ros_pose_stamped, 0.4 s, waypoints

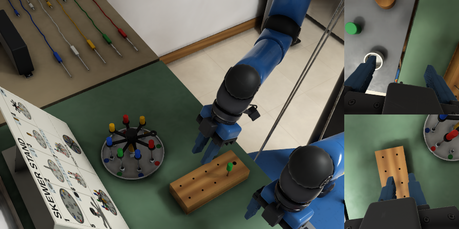R 549 -40 125, 38 -2 -93, -6 -100 0, 26. L 564 200 130, 18 0 -98, 0 -100 0, 94. Base. Camera 970 361 954, -40 -50 -77, -80 59 3
right_pose: {position: {x: 0.5488, y: -0.0399, z: 0.1246}, orientation: {x: 0.981, y: -0.028, z: 0.193, w: 0.003}}
right_gripper: {position: 0.0265}
left_pose: {position: {x: 0.5640, y: 0.1998, z: 0.1299}, orientation: {x: 0.996, y: 0.000, z: 0.088, w: 0.001}}
left_gripper: {position: 0.0940}
base: {forward: 0.0000, left: 0.0000, turn_left: 0.000}

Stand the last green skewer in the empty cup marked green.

right_pose: {position: {x: 0.4994, y: 0.0096, z: 0.1219}, orientation: {x: 0.982, y: -0.016, z: 0.189, w: 0.003}}
